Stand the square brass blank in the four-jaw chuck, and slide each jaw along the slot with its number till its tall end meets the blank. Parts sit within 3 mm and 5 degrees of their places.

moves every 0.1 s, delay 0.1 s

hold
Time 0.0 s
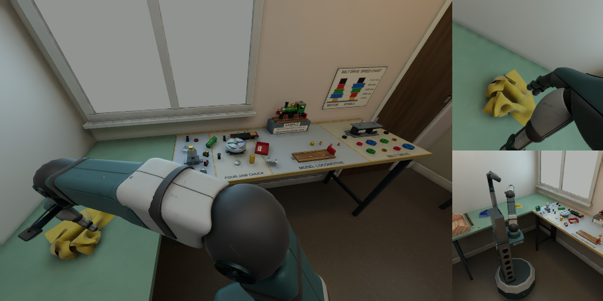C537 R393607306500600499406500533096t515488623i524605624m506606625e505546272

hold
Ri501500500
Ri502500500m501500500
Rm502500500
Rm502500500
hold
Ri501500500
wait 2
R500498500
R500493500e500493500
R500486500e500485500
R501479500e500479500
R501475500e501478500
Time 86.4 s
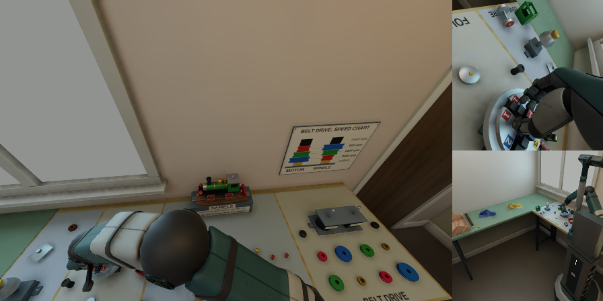C537 R383665297506597523401508491025t515527624i524568625m507567625e481564274

R502475499t500496500i500502500m500504501
R506469502501499499500
R512467505501498498500m500503500
R524472505502498497500
R536481504502498497500
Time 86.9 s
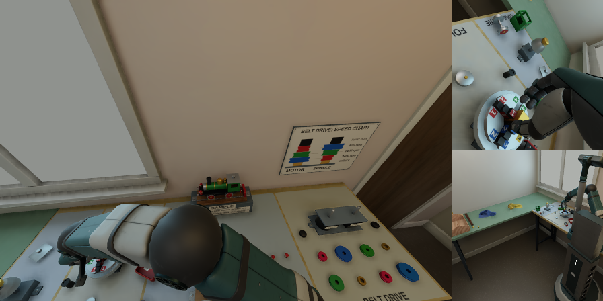C537 R385652298507597525401510489031t515524624i524570626m507570626e487558273

R546491501501499497500
R552499497501499497500
R554506494501499497500
R553510493501499497500
R552515492
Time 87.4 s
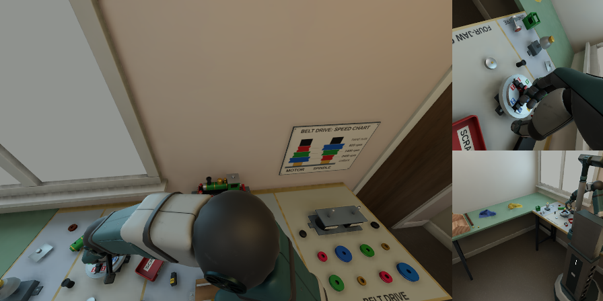C537 R409648298510596528402514487032t515523624i524570626m507570625e504546270

R552518491501499498500
R551519490
R550520489500499498500
R546518489
R539516491500500498500
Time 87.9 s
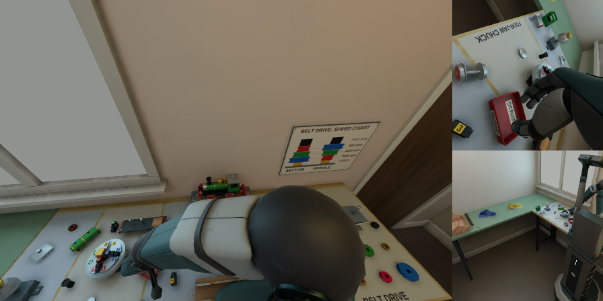C537 R436657293512595529402517485032t515523624i524570626m507570625e518540267

R528511494
R517507496
R507503498
R502501500
hold
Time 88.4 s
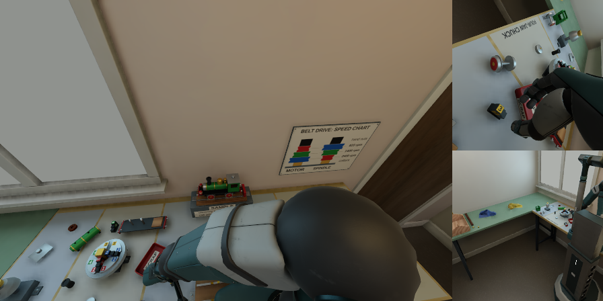C537 R449662289513595529403518485032t515523624i524570626m507570625e524539265

R500500500500499500500
R500500500
R500500500500500500500
R500501500
R500506500
R500514500
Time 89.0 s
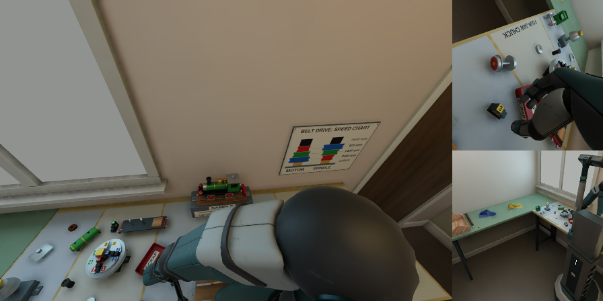C537 R449662289513595530403518485032t515523624i524570626m507570625e523539265

R500523501
R501530501
R501529500
R500524500
R500516500
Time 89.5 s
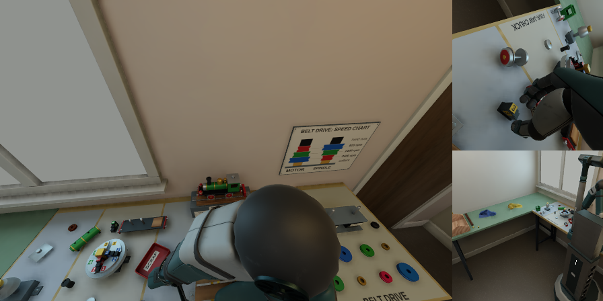C537 R449674290514595530403519485032t515523624i524570626m507570625e512542269

R500509500
hold
hold
R501500499
hold
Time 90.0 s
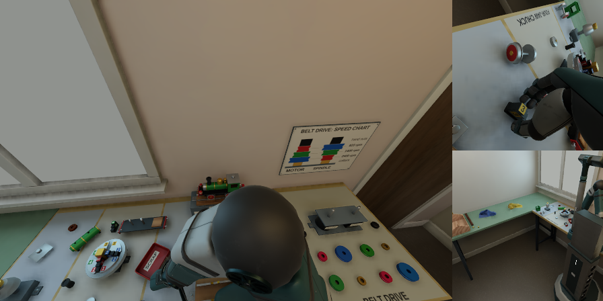C537 R449679290513595530403518485032t515523624i524570626m507570625e507544270

R500500500
R500500500
R500501499t500506500i500494500m500495500
hold
Ri500494500
Rt500505500i500494500m500495500
Rt500504500i500494500m500495500
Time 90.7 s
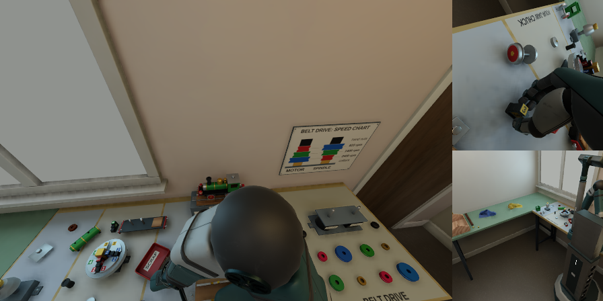C537 R449679289513595529403518485022t515529624i524565626m507566625e507544270

Rt500504500i500494500
Rt500504500i500493499m500495500
Rt500499500i500497499m500495500
Ri499499499m500498500
Rt501509498i499496499m500498499
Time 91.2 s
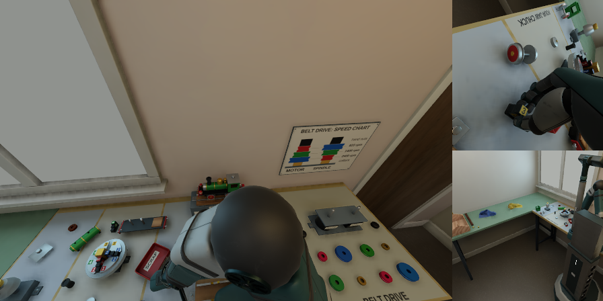C537 R449679289513595529403518485012t515531625i525557626m507560626e507544270

Rt502518495i498493498m499496498
Rt502523492i498490497m499493496
Rt502520493
Rt502520493i498488496m500491496
hold
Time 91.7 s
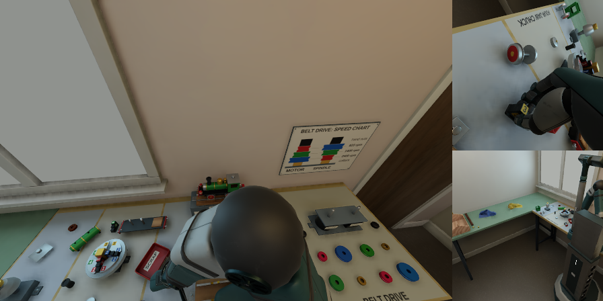C537 R449679289513595529403518485009t515534624i524558626m506559625e507544270

hold
hold
R501497500
R501493500
R500485501
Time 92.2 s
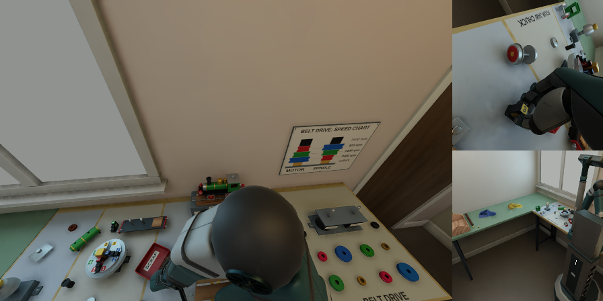C537 R449679289513595529403518485009t515534624i524557626m507559625e508544270

R498477501
R494469503
R489464505500501501500
R481462510500502501500
R473464514500503501500
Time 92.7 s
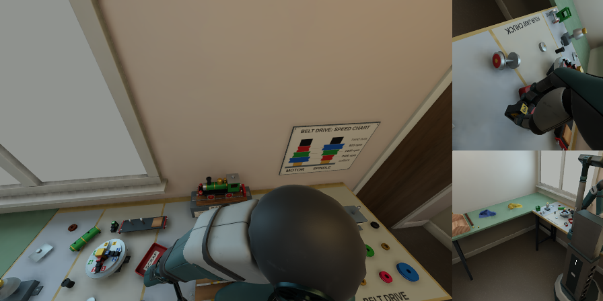C537 R448668290513595530403518485009t515534624i524557626m507559625e519540267

R465471518500503502500
R459479521500503502500
R453488524500504502500
R450496526500504503500
R449500526500503503500
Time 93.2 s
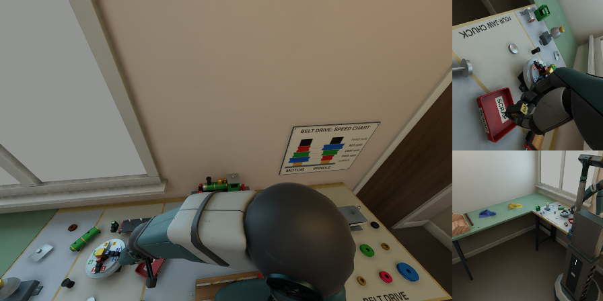C537 R428653300512595528402515491009t515534624i524557626m507559625e514542269

R449500526500503504500
R449500526500503504500
R449501526500503504500
R450506525500503504500
R453512523500503503500t504519493m499491495
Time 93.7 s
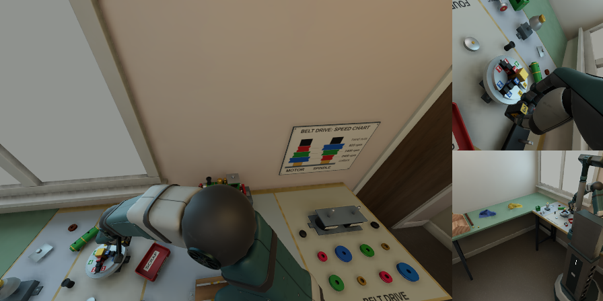C537 R400653313509596527401510497009t515534624i524557626m507559625e495552277

R460518520500502503500
R467521517501501503500
R478518511501501502500
R487512507500501502500
R495506503
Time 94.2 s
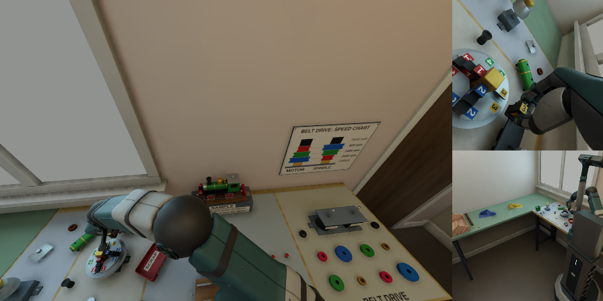C538 R381661323507596526400507501009t516534624i524557626m507559625e480568284

hold
hold
hold
R500502499
R500504499499501500500
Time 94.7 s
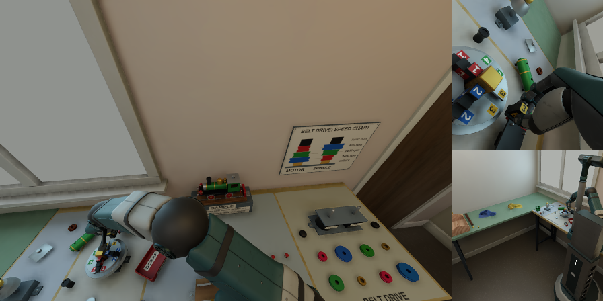C537 R379663324506596526400505501009t516534624i524557626m507559625e479570285

R500506498
R500506497498502499500
R501504496
R501501495
R501500495
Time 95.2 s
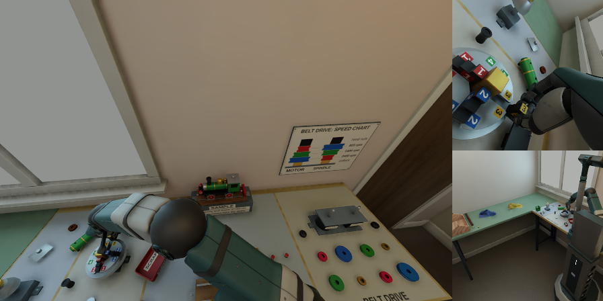C537 R380665322507597524400506503009t516534624i524557626m507559625e478571284

R501500495500500500500
R501500496
R501501497500500500500t502519493m499492496
R500501498
hold
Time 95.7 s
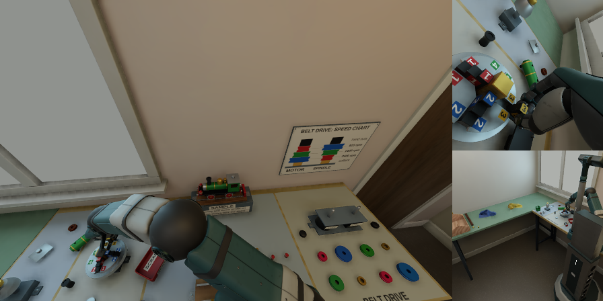C537 R380665320507597523400506503009t515534624i524557626m507559625e478570284

hold
hold
R501500497500499500500
R501500493500499501500
R502500488500499502500
R503501485500498502500
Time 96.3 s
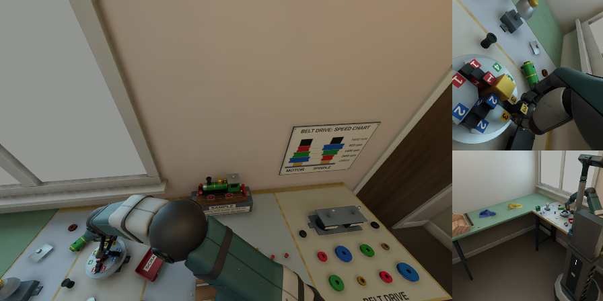C537 R380665319506597524400506502009t515534624i524557626m507559625e478569283

R502500486
R502500489500499501500
R501501491
R501500493
R500500495500500500500
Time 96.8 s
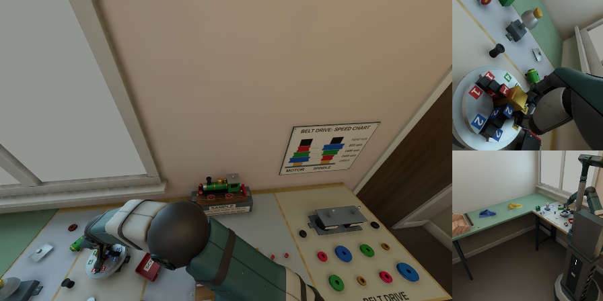C537 R381666312503597524400503500009t515534624i524557626m507559625e480567280

R500501497
R501500498500500500500
hold
R500501499
hold
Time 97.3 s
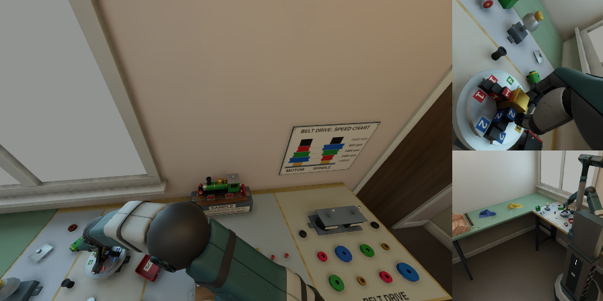C538 R381665311503597523400503500009t515534624i524557626m507559625e480566279

Rt502514496i498491497m499493498
Rt501505499i499497499m500498499
Rt500499500i500501500m500501500
Rt500497500i500503500m500503500
Rt500495500i500505500m500505500
Rt501493500i500511500m500507500
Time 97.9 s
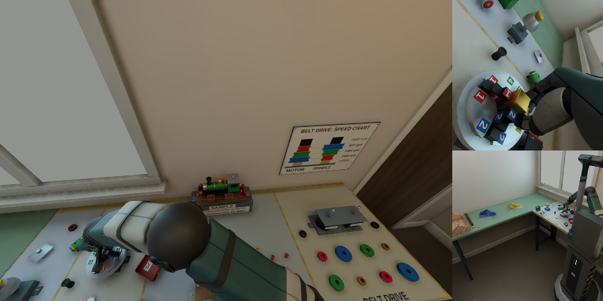C537 R381666311503597523400503500013t514531624i524558626m507561625e480566280

Rt501495500i500512499m500504500
Rt501499500i500510499
Ri500506499
hold
Ri500499500
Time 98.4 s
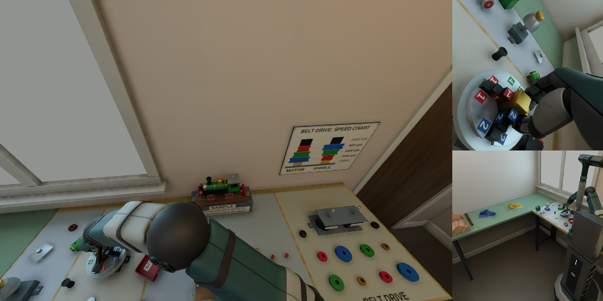C537 R381666311503597523400503500026t515527624i524570625m507566625e480566279

Ri500496501
Ri500495501
R501499500
R501496501i500497500
R500492502
R498487506
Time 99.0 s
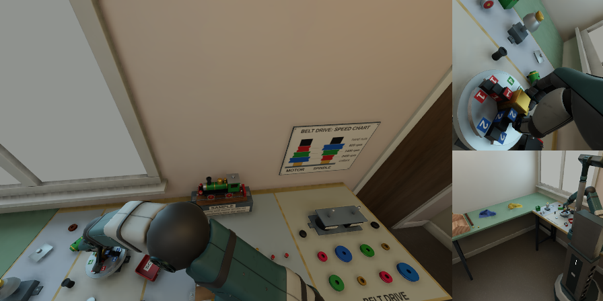C537 R381665311503597523400503500024t515528624i524566626m507566625e480566279

R495483511t500498500i500502500m500502500
R490484519501501499500
R485488528502500498500
R479497536503500498500
R475505541503500498500
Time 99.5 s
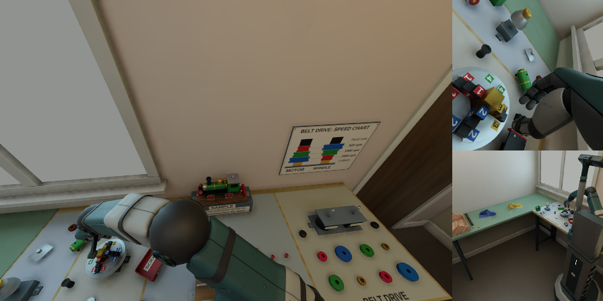C537 R378658317504597524400504501026t515526624i524567625m507568625e479568282

R476511539503500498500
R480512534503499499500
R486509524
R492506515
R497502507501500500500
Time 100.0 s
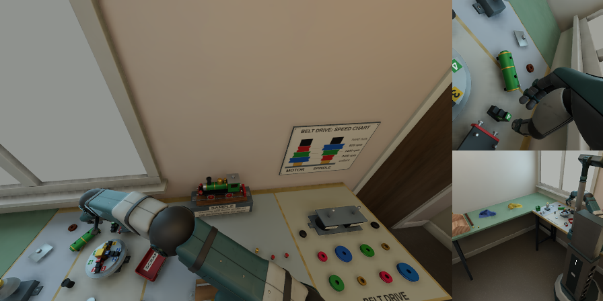C538 R366662337508595529400508500027t515526624i524568625m507568625e470588291

R499500503
hold
hold
R500506499501499500500
R500513499501498500500
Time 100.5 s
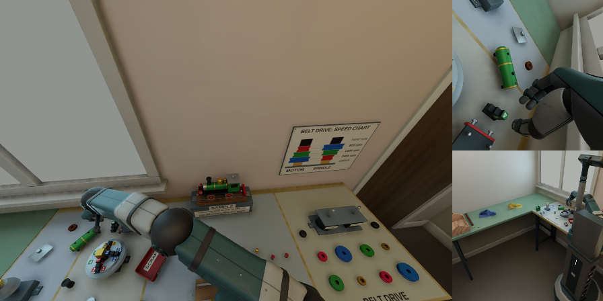C537 R365663339508595530400508500027t515526624i524568625m507568625e469591292

R500522500502497499500
R500528501502497499500
R500528500
R500523500
R500515500
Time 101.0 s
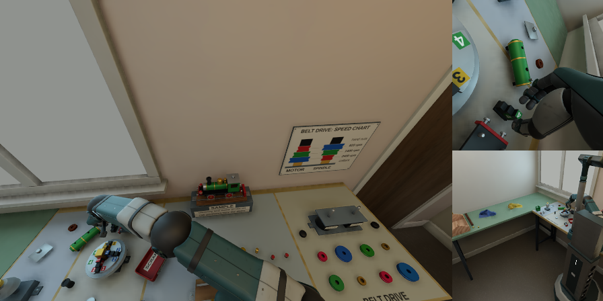C537 R365674339507594533401509496027t515526624i524568625m507568625e467596292

R500509500
hold
hold
hold
hold
Rt500506500i500495500m500495500
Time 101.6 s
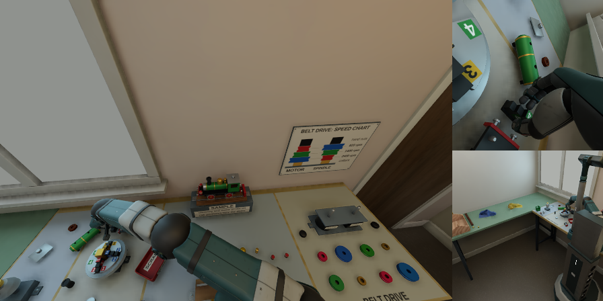C537 R365679339507594533400509496027t515526624i524568625m507568625e467598293

hold
Ri500494500m500495500
Rt500505500i500494500m500495500
Rt500504500i500494500m500495500
Rt500504500i500494500m500495500
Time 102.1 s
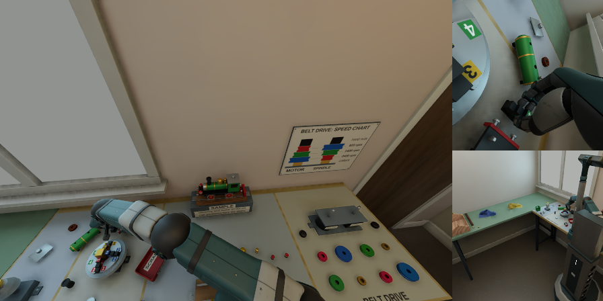C537 R365679339507594533400509496013t515532625i524560626m507561625e467598293

Rt500500499i500499500m500497500
Rt501508497i499496498m500498498
Rt502516495i498494497m499495497
Rt502521493i498491496m499493496
Rm499492496
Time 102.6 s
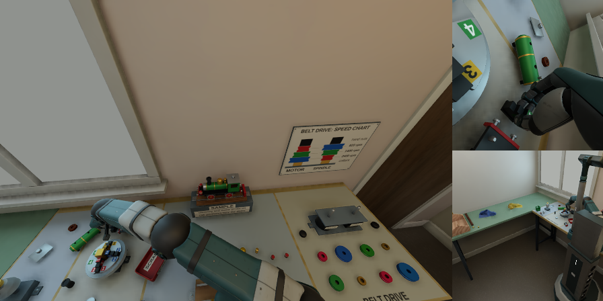C537 R365679339507594533400509496009t515534624i524558625m506559625e467598293

Ri498490496
hold
hold
R500496500
R500492500
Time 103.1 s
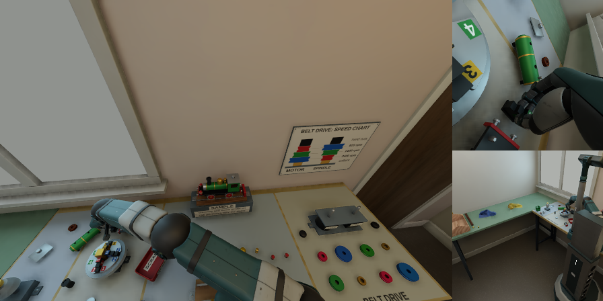C537 R365679339507594532400509496009t515535624i523558625m506559625e467598293

R501484500
R502477499
R505469498
R509463496
R517460492
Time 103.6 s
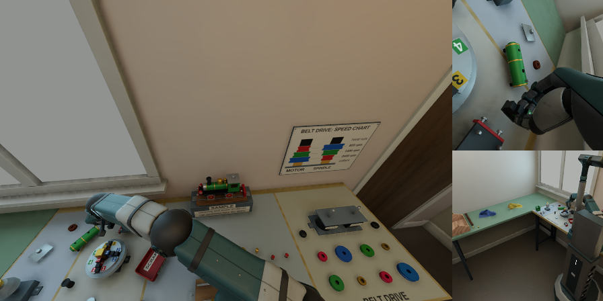C538 R366670338507594533400509496009t515535624i523558625m506559625e468592292

R525462489
R534470485500501501500
R541480482
R548489479
R551496477500501500500
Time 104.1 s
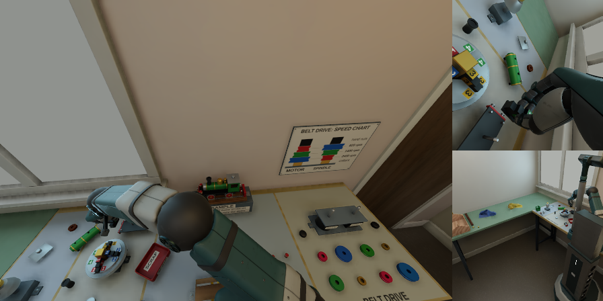C537 R382652331506594533400507497009t515535624i523558625m506559624e481568286

R552502477499501501500
R551505477
R546508480499501500500
R538510484
R526510489
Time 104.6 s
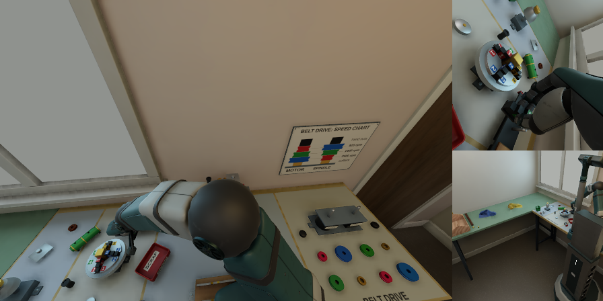C537 R408655319504595532400505498009t515535624i523558625m506559624e498551279

R516508493500500500500
R507504497
hold
hold
R500500500
hold
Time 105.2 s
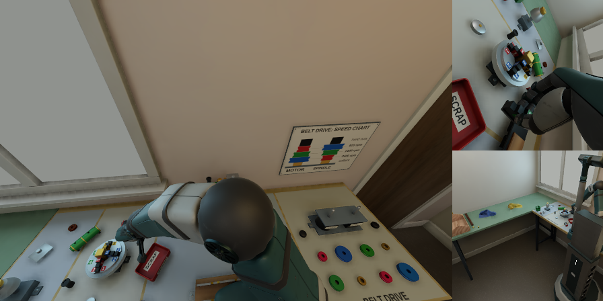C537 R414657317504595532400505498009t515535624i523558625m506559624e502548277

B494500505
Rt501518494i499490497m500492497 B485500514
B474499524
R500499497 B463499534
B453498541
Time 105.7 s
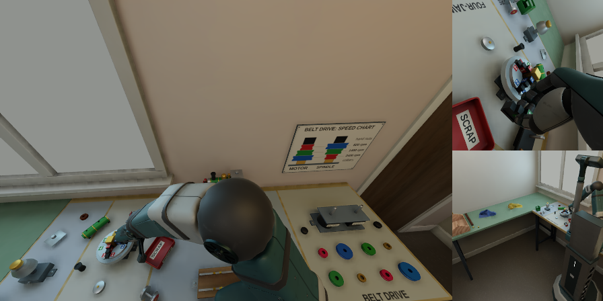C538 R414657316504595532400505498009t514535624i524558626m507559625e503548279

B446498548
B440497554
R500499500 B435497558
B432496560
B431496561
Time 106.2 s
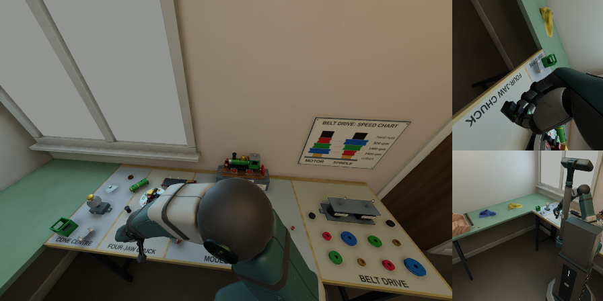C538 R414657317504595532400505498009t514535624i524558626m507560625e503548281

R501499499 B432496560
B436497556
B440497553
B447497548
B454498541
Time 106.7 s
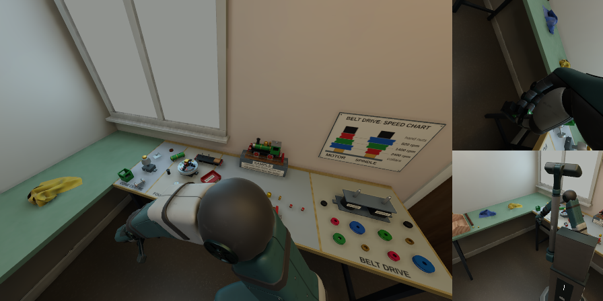C537 R414657317504595532400505498009t514535624i524558626m507560625e502548277

B463499531
R501500502 B474499522
B485499514
R500500502t503518494m499491496 B495499506
B500499506
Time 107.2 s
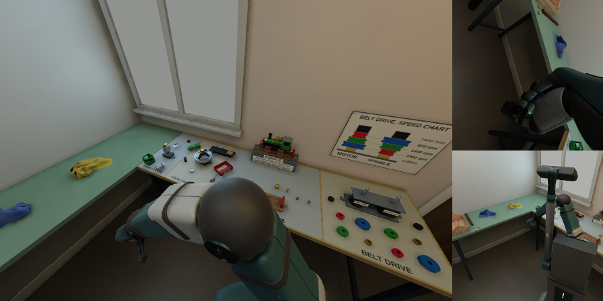C537 R414657317504595532400505498009t514535624i524558626m507560625e502548278

B503499513
B503499523
B504500531
R500500499 B504500537
B506500544
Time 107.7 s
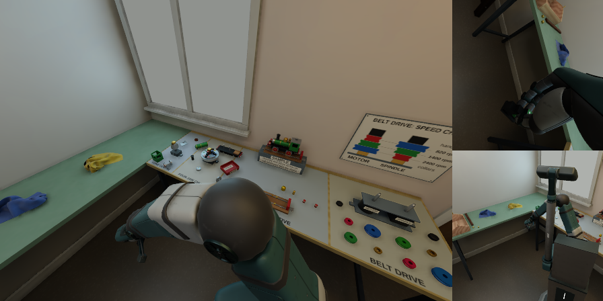C537 R414657317504595532400505498009t515535624i524558626m507559625e503548277

B506500551
R500499499 B507500557
B508500563
B509500568
B509500573
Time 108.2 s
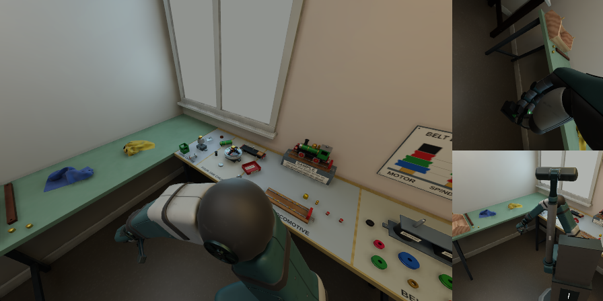C537 R414657316504595532400505498009t515535624i524558626m507559625e503548277

B510500577
B510500581
B511500585
R500500499 B511500587
B511500589
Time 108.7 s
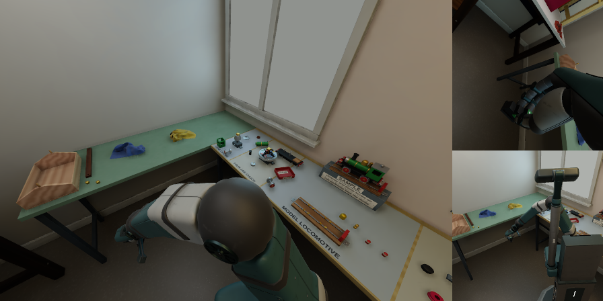C537 R414657316504595532400505498009t515535624i524558626m507559625e503548278

B511500589
B511500589
B511500588
B511500587
B511500584
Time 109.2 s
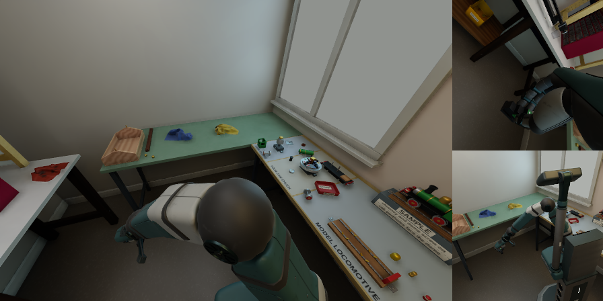C537 R414657316504595532400505498009t515535624i524558626m507559625e503548278

B511500582
B510500578
R500499500 B510500574
B509500569
Rt504518494i497490496 B508500562
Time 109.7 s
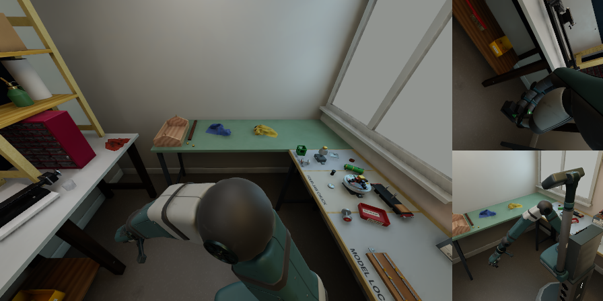C537 R414657316504595532400505498009t515535624i524558626m507559625e503548278

B507500556
B507500549
R501500500 B506500542
B505500534
B504500526
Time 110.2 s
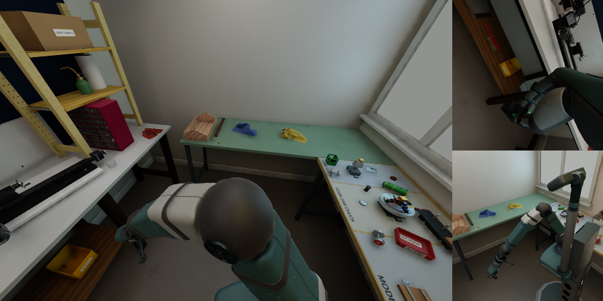C538 R414657316504595532400505498009t516535624i523559626m507559625e503548277

R500499500 B503499517
R501499502t501518493i499489496 B501499509
hold
hold
hold
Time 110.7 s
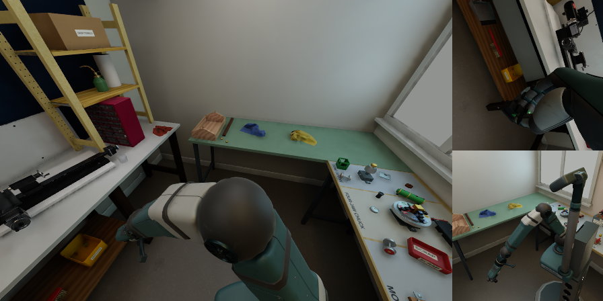C537 R414657317504595532400505498009t516535624i524558626m507559625e502548277

hold
hold
hold
B501500500
B504500499
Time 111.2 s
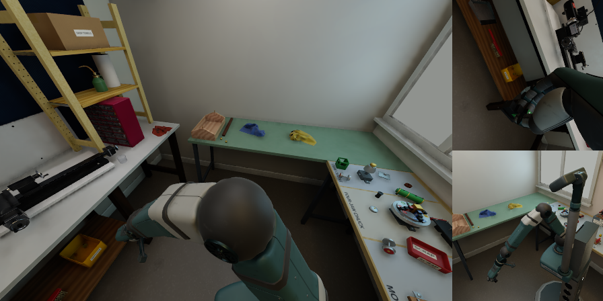C537 R414657317504595532400505498009t516535624i524558626m507559625e502548277

B510500497
B516500496
B522500497
B528500497
B533500495
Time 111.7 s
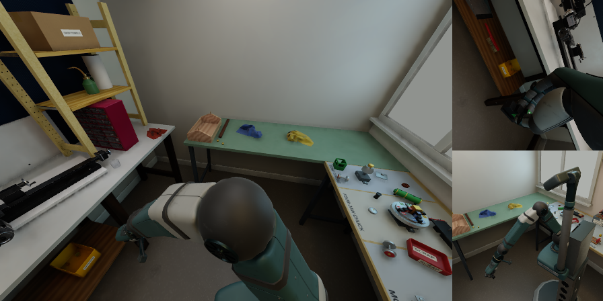C537 R414657317504595532400505498009t516535624i524558626m507559625e502548276

B538500494
B543500491
B547500489
B552500487
B556501485
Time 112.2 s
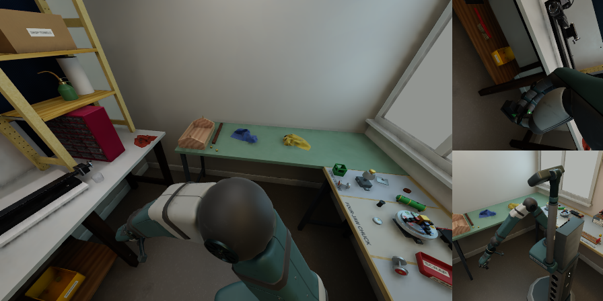C537 R414657317504595532400505498009t516535624i524558626m507559625e502548274

B560500483
B563500479
B566500477
B569500477
R501500501 B571500474
